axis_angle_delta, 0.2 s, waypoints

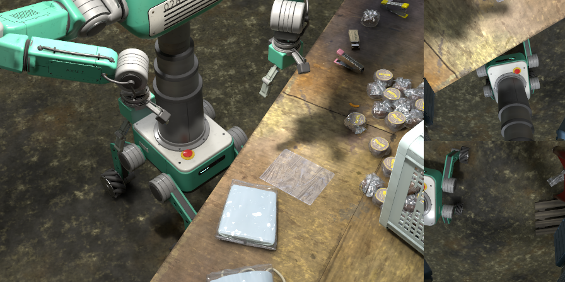R 362 -374 190, 0 0 -100, 0 -100 0, 116. L 474 -4 210, 0 0 -100, 0 -100 0, 116. Base. Camera 1380 -970 1464, -52 42 -74, 65 76 -3

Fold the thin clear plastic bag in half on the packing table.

right position: 0.8 1.3 -0.5; rotation: 0.15 0.11 0.98 0.5; gripper: 10.0
left position: -0.7 0.7 -0.7; rotation: 0.02 0.01 -1.00 5.0; gripper: 10.2
base: 0.0 0.0 0.0
